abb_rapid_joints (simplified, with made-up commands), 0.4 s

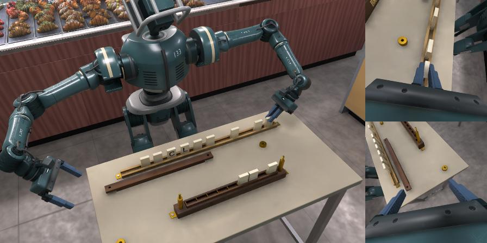R joints 67 77 -56 75 -59 87 -72, 473 -441 1036, 22 61 -76, 94 -34 0, 110. L joints 36 95 -60 96 -45 71 -104, 328 417 908, 0 -64 -77, -100 0 0, 12. Torso joints 398. Base. Camera 1137 -306 1834, -69 26 -67, 37 93 -3
T_ROB_R: MoveAbsJ [66.5,76.9,-56.0,75.0,-59.3,87.3,-72.0], v10, fine, tool0;
T_ROB_R: g_MoveTo 110.0;
T_ROB_L: MoveAbsJ [36.3,95.1,-59.8,95.9,-45.3,71.0,-104.5], v10, fine, tool0;
T_ROB_L: g_MoveTo 11.7;
Set_torso [398.3];
Set_base [0.0,0.0,0.0];

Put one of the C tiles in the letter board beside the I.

T_ROB_L: MoveAbsJ [36.7,95.7,-59.2,96.4,-45.1,71.6,-103.8], v20, fine, tool0;
T_ROB_L: g_MoveTo 0.0;
Set_base [-0.1,0.1,0.0];
